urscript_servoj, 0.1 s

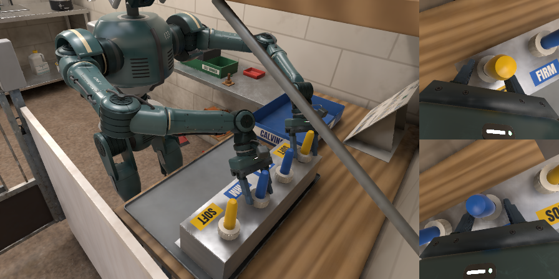R joints 86 14 -98 74 -125 74 82, 626 -62 144, 52 -13 -84, -24 -97 0, 63. L joints 87 43 -100 78 -89 45 -3, 632 211 139, 44 -32 -84, -60 -80 -1, 63. Torso joints 470. Base. Camera 844 -551 690, -52 62 -58, 75 67 5
servoj([1.4944, 0.2369, -1.7031, 1.2886, -2.1749, 1.2878, 1.4313]) # right
rq_move(109) # right
servoj([1.5137, 0.7550, -1.7417, 1.3576, -1.5512, 0.7873, -0.0460]) # left
rq_move(109) # left
set_torso([0.470])
set_base([0.000, 0.000, 0.0000])

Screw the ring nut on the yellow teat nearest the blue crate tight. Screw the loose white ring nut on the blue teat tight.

servoj([1.4878, 0.3488, -1.7006, 1.3780, -2.1346, 1.1049, 1.1367]) # right
servoj([1.5209, 0.7346, -1.7648, 1.4518, -1.8786, 0.8299, 0.5419]) # left
set_torso([0.474])
set_base([0.000, 0.000, 0.0001])
